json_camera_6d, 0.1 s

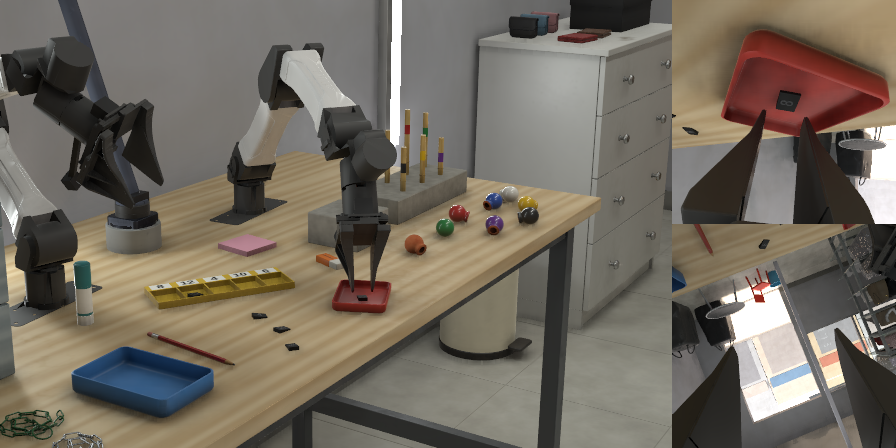R -284 -50 1637, 81 58 -10, 42 -45 79, 75. L 42 96 1784, 6 94 -34, 100 -3 9, 28. Camera 635, 0 -96 -29
{"right": {"position": [-0.284, -0.050, 1.637], "rotation": [-0.412, 0.675, 0.612, 0.422, -0.453, 0.785], "gripper": 0.075}, "left": {"position": [0.042, 0.096, 1.784], "rotation": [-0.075, 0.348, 0.934, 0.996, -0.027, 0.090], "gripper": 0.028}}

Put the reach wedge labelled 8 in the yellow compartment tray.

{"right": {"position": [-0.284, -0.049, 1.637], "rotation": [-0.413, 0.676, 0.611, 0.420, -0.454, 0.786], "gripper": 0.075}, "left": {"position": [0.042, 0.105, 1.786], "rotation": [-0.076, 0.346, 0.935, 0.996, -0.026, 0.091], "gripper": 0.028}}
